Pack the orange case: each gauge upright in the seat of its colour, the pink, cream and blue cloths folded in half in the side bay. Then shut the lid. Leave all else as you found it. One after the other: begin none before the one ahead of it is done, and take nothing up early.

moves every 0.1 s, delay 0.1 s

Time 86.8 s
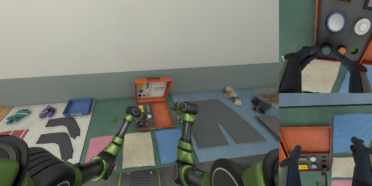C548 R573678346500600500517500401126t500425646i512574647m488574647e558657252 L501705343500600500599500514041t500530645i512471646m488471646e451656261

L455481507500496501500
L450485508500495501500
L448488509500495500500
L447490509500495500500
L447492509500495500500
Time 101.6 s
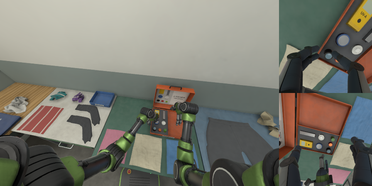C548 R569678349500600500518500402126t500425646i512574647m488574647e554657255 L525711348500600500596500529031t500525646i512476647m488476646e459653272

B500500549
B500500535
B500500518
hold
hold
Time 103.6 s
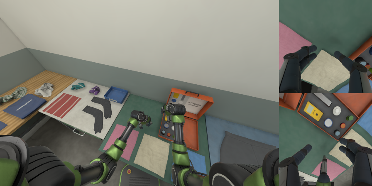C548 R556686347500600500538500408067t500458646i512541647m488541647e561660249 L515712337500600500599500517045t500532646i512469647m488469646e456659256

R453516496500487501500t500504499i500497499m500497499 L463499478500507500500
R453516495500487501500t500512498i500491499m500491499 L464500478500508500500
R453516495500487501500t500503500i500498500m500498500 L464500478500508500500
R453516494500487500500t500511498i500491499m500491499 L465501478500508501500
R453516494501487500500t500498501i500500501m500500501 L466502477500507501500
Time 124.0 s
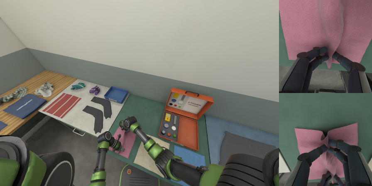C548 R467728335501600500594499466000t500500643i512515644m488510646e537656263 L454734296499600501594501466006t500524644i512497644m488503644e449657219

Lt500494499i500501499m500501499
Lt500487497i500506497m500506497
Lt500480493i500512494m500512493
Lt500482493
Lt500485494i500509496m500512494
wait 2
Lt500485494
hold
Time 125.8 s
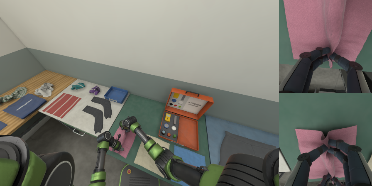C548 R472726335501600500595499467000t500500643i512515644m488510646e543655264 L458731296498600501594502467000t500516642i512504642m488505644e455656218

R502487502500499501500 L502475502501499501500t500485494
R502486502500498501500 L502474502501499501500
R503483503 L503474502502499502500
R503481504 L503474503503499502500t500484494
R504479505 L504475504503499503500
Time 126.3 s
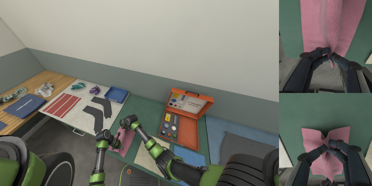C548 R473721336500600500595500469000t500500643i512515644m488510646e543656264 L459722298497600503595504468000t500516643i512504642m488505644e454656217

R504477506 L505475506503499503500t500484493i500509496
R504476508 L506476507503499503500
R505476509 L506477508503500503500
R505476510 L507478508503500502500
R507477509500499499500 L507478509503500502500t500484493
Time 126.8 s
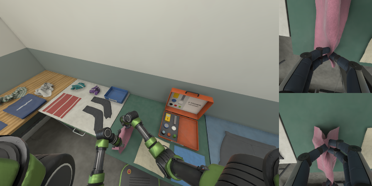C548 R470713339500600500595500469000t500500643i512515644m488510646e538656264 L455713300492599507595509469000t500516643i512504643m488505644e447656215

R508477510 L509478510502499501500
R509478511500498500500 L510479511502499501500
R510479512 L512480511i500510495
R510481513500498500500 L513481511501498500500
R511483513 L514483511501498500500
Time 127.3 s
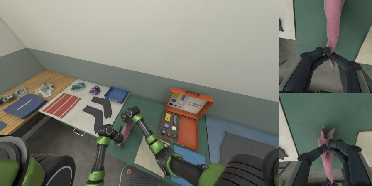C548 R478703344500600500596500471000t500500643i512515644m488510646e543654268 L465704306491599510595512471000t500516643i512504643m488505644e450656220

R511486512 L513485511
R510488509500499500500 L511488509501499500500
R508490508 L510490508501499500500
R506492506500499500500 L508493505
R505494504 L506495504
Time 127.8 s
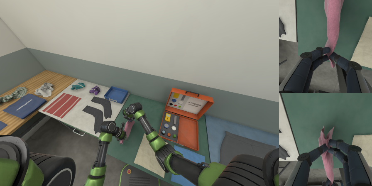C548 R481699348500600499596500472000t500500643i512515644m488510646e543653271 L469699309490599510595512473000t500516643i512504643m488505644e448658224

hold
R502498501 L502498501
hold
hold
hold
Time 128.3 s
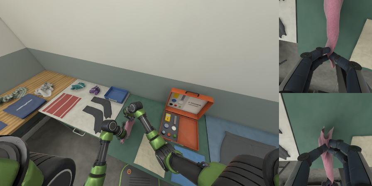C548 R482698349500600499596500473000t500500643i512515644m488510646e543653271 L469698310491599511596512473000t500516643i512504643m488505644e448658225

hold
hold
hold
hold
hold
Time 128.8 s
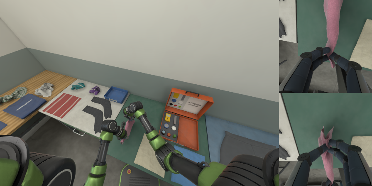C548 R482698349500600499596500473000t500500643i512515644m488510646e543653271 L470698310491599511596512473000t500516643i512504643m488505644e448658225

hold
hold
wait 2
B500500494
B500500481
B500500464
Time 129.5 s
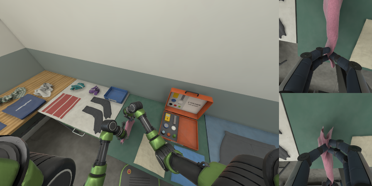C548 R483698349500600499596499472000t500500643i512515644m488510646e543653271 L470699310491599511595512472000t500516643i512504643m488505644e448658225

B500500449
B500500438
B500500431
B500500429
B500500431
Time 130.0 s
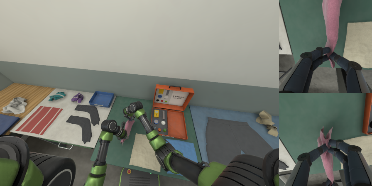C548 R482696352500600499594500466000t500500643i512515644m488510646e537651270 L467697314491599511593512466000t500516643i512504643m488505644e440656231

B500500439
B500500450
B500500465
B500500482
hold
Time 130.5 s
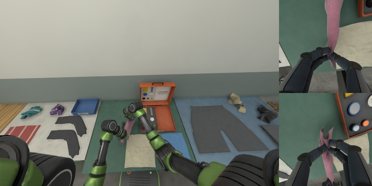C548 R478695346500600499596500472000t500500643i512515644m488510646e538650268 L465695307490599511595512472000t500516643i512504643m488505644e443655222

hold
hold
hold
hold
hold
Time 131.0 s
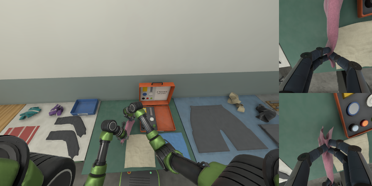C548 R477695346500600499596499473000t500500643i512515644m488510646e538650268 L465695307491599511596512473000t500516643i512504643m488505644e444655222

hold
hold
hold
hold
hold
hold
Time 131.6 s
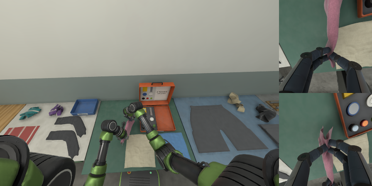C548 R477695346500600499596499473000t500500643i512515644m488510646e538650268 L464695307491599511596512473000t500516643i512504643m488505644e444655222

hold
hold
R502499501500499500500 L504499501500499500500
R505498503501498500500 L507498502500498500500
R508497507501497500500 L512497505500497500500
R511496511502495500500 L516496508499496500500
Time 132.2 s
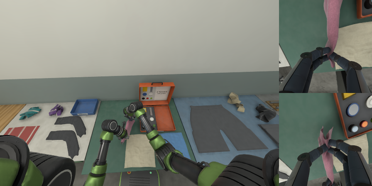C548 R477695347500600500597500474000t500500643i512515644m488510646e538650269 L466695308490599510596512475000t500516643i512504643m488505644e443655222

R514496515503494500500 L521495512499494500500
R516495518503493500500 L526494515499493499500
R518495520503492501500 L528494517500492499500
R518495521504492500500 L529494518500492498500
R518495522504492500500 L528495518500493498500
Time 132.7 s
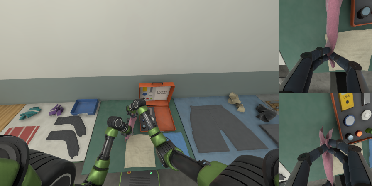C548 R484693354500600504599501484000t500500643i512515644m488510646e539649273 L475693314490599508598511484000t500516643i512504643m488505644e443656231

R517496522504492500500 L527495519501493497500
R517495524505492500500 L526496520501493497500
R516495524505492500500 L525496522502492496500
R516496524505492500500 L524496523502492495500
R516496524505492500500 L524497522502493495500
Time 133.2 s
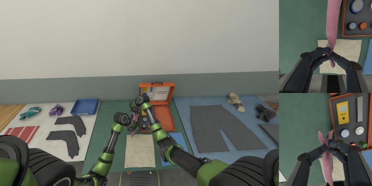C548 R490692364499600510600501495000t500500643i512515644m488510646e540647278 L485692323493599509600507494000t500516643i512504643m488505644e445657239

R517497523504493501500 L524497522502493495500
R517498522503494501500 L525497522502494495500
R518498521502496501500 L526498521501495495500
R520498520501497500500 L527498520501496496500
R522499518501497500500 L528499518501497496500
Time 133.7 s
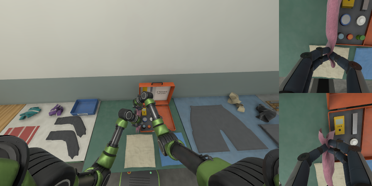C548 R496691373497599513600503502000t500500643i512515644m488510646e542644284 L495691332499600510600501502000t500516643i512504643m488505644e448657247

R523499517 L528499518501498497500
R525500516501498501500 L529500517501498497500
R525499515500498502500 L529500516501499497500
R525500513 L528500514500499497500
R523500511 L525500512
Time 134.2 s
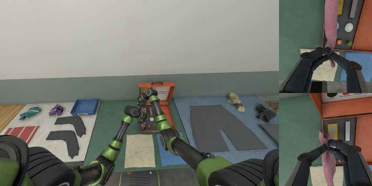C548 R505691379496599514600504505000t500500643i512515644m488510646e544642288 L505691338502599511600498505000t500516643i512504643m488505644e451656254

R520500509 L522500510500499498500
R517500507 L518500508
R513500504500500501500 L514500505
R510499502 L510500503501500499500
R506499501 L506499502
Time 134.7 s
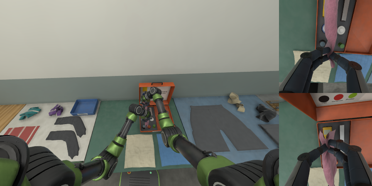C548 R512691383494599513600505506000t500500643i512515644m488510646e547640291 L513692342504599510600496506000t500516643i512504643m488505644e455655260

L503499501
hold
hold
hold
hold
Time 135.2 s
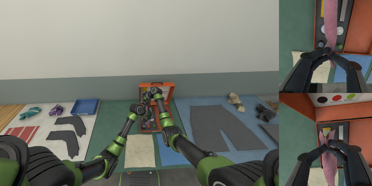C548 R513691383494599513600505506000t500500643i512515644m488510646e547640291 L514692343504599511600495505000t500516643i512504643m488505644e455654260

hold
R499499499 L499500498
hold
hold
L499499499
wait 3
R500498498 L500498499
Re500506501 Le502506503
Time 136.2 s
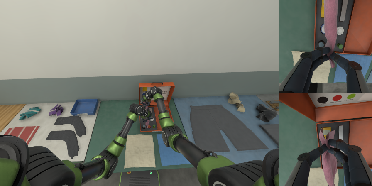C548 R513691383494599513600505506000t500500643i512515644m488510646e547640291 L514692342504599511600495505000t500516643i512504643m488505644e455654260

Re500511502 Le502511504
Re500516503 Le503516505
Re500518504 Le503519506
Re499520504 Le504521507
Re499522505 Le504523508
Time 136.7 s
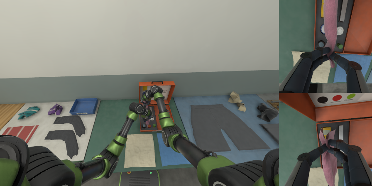C548 R509691381494599513600505505000t500500643i512515644m488510646e543645289 L510691340505599511600495505000t500516643i512504643m488505644e452660259

Re499523506 Le505524509
Re499523506 Le505525510
Re499523507 Le505525511
Re499523507 Le505524511
Re499521507 Le505523511
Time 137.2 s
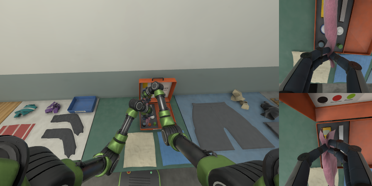C548 R516680384494599513600505504000t500500643i512515644m488510646e549643293 L517681344505599511600495504000t500516643i512504643m488505644e459657266

Re499518506 Le505520510
R500500499e499515506 L500500499e504516509
Re499511505 Le503512507
hold
hold
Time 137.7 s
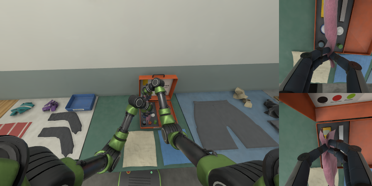C548 R513670388494599513600505504000t500500643i512515644m488510646e546641299 L513671347505599511600495504000t500516643i512504643m488505644e457656273

hold
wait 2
R502501499 L502501499
R504501500 L504501500
R508503500 L508502500
R511503501500499501500 L511503500
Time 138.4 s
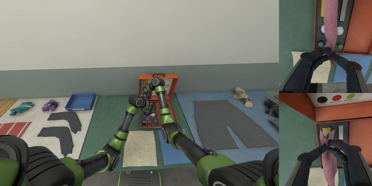C547 R513665388494599513600505506000t500500643i512515644m488510646e547636299 L514666347504599511600495506000t500516643i512504643m488505644e459650272

R515505501 L515506500
R518506501 L518507501
R520507501499500501500 L520508501
R520508501499500502500 L520508501
R520509501 L520508501
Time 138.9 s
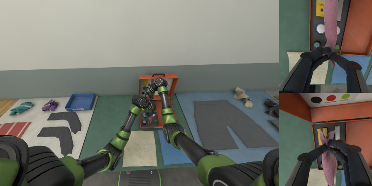C547 R519667388493599513600506507000t500500643i512515644m488510646e549636299 L520668348504599511600495506000t500516643i512504643m488505644e461650273

R521509501 L520508501
R520509501500500501500 L520508501
R520509501500500501500 L520509500500500499500
R520509500500500502500 L520510500
R520509500 L519510500
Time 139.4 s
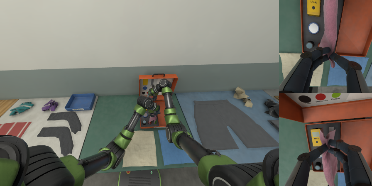C547 R527672389490599512599509506000t500500643i512515644m488510646e554636299 L529672348504599511600495506000t500516643i512504643m488505644e464649274

R520510500500500502500 L519510500500500499500
R519510500 L519510500
R519511500500499502500 L518511500
R519510500500499502500 L518511500500500499500
R519511500500500502500 L518510500
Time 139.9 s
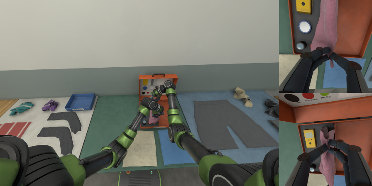C547 R535676390488599512599512507000t500500643i512515644m488510646e557636299 L536676349505599510600494506000t500516643i512504643m488505644e467647276

R519510501500500502500 L519510500
R519510500500500502500 L519510500501500499500
R519510500500500502500 L519511500
R519510500 L519510500501500500500
R519510500501500502500 L519510500
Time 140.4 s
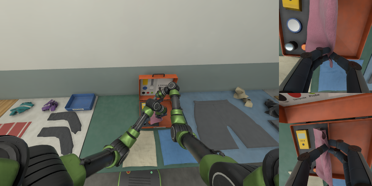C548 R541680390485598512599515506000t500500643i512515644m488510646e559636299 L542681349506599511600493505000t500516643i512504643m488505644e468646278

R519509500501500502500 L519509500501500501500
R519510500501500502500 L519510500
R519510500501500502500 L519510500501500501500
R519510500501500502500 L519510499501500502500
R519511500501500502500 L518511499
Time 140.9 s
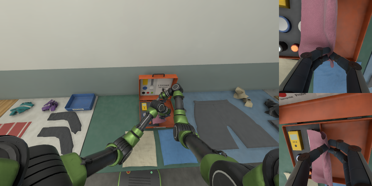C548 R548684391482598512598517506000t500500643i512515644m488510646e562635299 L549685350505599511600495505000t500516643i512504643m488505644e472644279

R519511499501500502500 L518510500501500502500
R518512500 L518511500502500502500
R518512500501500502500 L518512500502500502500
R517512500501500502500 L517512500502500503500
R517512500501500502500 L517513499502500503500
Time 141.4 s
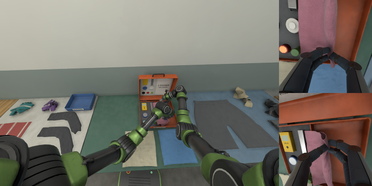C548 R557690391479597514598520506000t500500643i512515644m488510646e566634300 L557690350501599513600498505000t500516643i512504643m488505644e478641282

R516513499501500502500 L517513499502499503500
R515514499501500502500 L516514499503499503500
R514514499 L514513499502500503500
R512512499502500501500 L512512499502500503500
R510510499 L510510499
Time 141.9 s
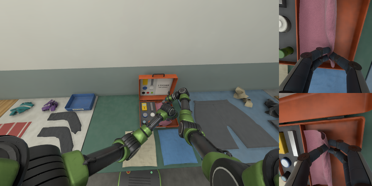C548 R563695391476596515597523507000t500500642i512515644m488510646e570632302 L564696350496599516600503505000t500516643i512504643m488505644e484637283

R508509499 L508508499501500501500
R506507499501500501500 L505507499501500501500
R504505499 L504505499501500501500
hold
hold
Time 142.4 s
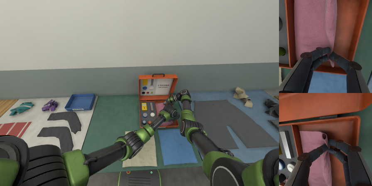C548 R566699391475595516597524507000t500500642i512515644m488510646e572630303 L567699351494598517600505505000t500516643i512504643m488505644e487635284

hold
R499499499
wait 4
R500499499 L500499500
R501499500 L502500500
R502500500 L504500501499500500500
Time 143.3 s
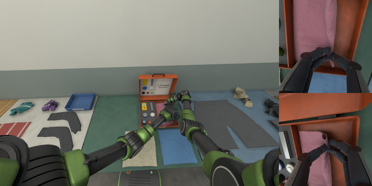C548 R567699391475595516597524507000t500500642i512515644m488510646e572630303 L567699351494598517600505505000t500516643i512504643m488505644e487635285

R502500500 L506501500499500501500
R503501500 L506501501
R503501500 L507502500
R503501500 L506502500499500501500
R502502500 L506502500
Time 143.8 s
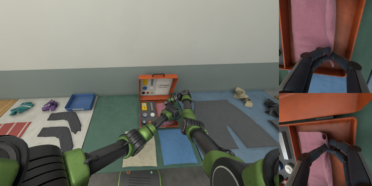C548 R568700392475595516597524507000t500500642i512515644m488510646e573629304 L570701351493598516600507505000t500516643i512504643m488505644e490631287

R502502500 L506502500500500501500
R502502500 L505504500500500501500
R502502499 L505503500
R501501499 L503503500500500501500
Rm500480491
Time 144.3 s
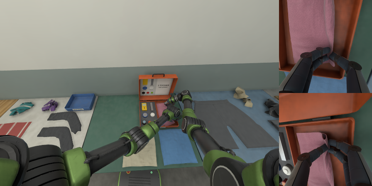C548 R569701392475595516597524507000t500500642i512515644m488510646e574627305 L572702352491598515600508505000t500516643i512504643m488505644e494628289

L500500499
R499499499
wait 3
Rt500512493i500494499m500484494 Lt500486495i500505497m500508495
Rt500498499i500498501m500495498 Lt500495499i500492501m500493500
Rt500484503i500502503m500505500 Lt500503502i500481503m500485501
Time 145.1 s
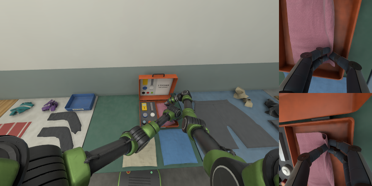C548 R569701392475595516597524507000t500500643i512515644m488510646e574627306 L573702352491598515599508505000t500515643i512504643m488505644e494627289

Rt500483502i500503502m500509500 Lt500506502i500479503m500478502
Rt500481503i500504502m500510501 Lt500508503i500482503m500477503
Rt500491501m500507501 Li500491501m500481502
Rt500497501m500505501 Lt500505502m500486501
Rt500501500 Lm500497500
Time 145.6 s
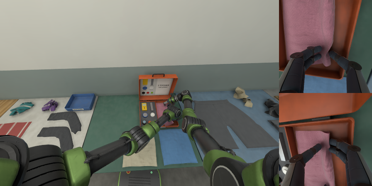C548 R569701393475595516597524507020t500480645i512518647m488516646e574627306 L572702352491598515600508505022t500518645i512481647m488478647e494627289

Rm500504501 Lm500504500
Rm500505501 Lt500505501m500506500
Lm500505500
Lt500505502
hold
